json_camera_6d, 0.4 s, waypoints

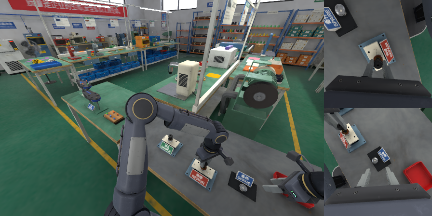R 433 304 466, -18 53 83, 91 -24 35, 44. L 216 278 594, 0 82 57, -92 22 -32, 24. Base. Camera 667, 0 -82 -57
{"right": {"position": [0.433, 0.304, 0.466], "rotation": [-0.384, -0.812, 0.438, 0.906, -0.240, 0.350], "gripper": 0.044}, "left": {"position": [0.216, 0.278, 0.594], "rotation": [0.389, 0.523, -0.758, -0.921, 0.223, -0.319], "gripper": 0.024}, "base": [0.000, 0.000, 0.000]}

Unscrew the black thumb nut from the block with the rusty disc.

{"right": {"position": [0.432, 0.304, 0.466], "rotation": [-0.384, -0.813, 0.438, 0.906, -0.240, 0.350], "gripper": 0.044}, "left": {"position": [0.215, 0.277, 0.592], "rotation": [0.914, 0.231, -0.333, -0.405, 0.518, -0.753], "gripper": 0.017}, "base": [0.000, 0.000, 0.000]}
